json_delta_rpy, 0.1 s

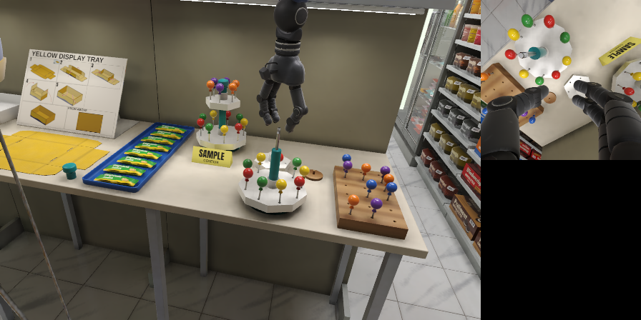R 385 -707 168, 5 -4 -100, 89 46 3, 44, tips 0 -34 176, 15 32 178, -15 33 178. Base. Camera -384 -432 464, 87 -19 -46, -19 -98 5

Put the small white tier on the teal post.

{"arm": {"position": {"x": 17.1, "y": -4.0, "z": -14.8}, "rotation": {"roll": -0.8, "pitch": -0.4, "yaw": 2.3}}}
